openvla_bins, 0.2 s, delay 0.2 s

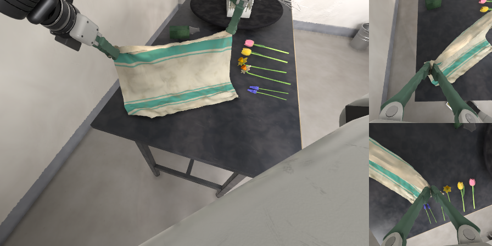R 165 -331 561, -9 33 94, 44 -84 33, 2. L -216 -211 482, 19 0 98, 89 43 -17, 2. Camera 505, 0 -54 -84

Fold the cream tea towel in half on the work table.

132 131 97 126 127 130 0 134 134 97 122 128 130 0
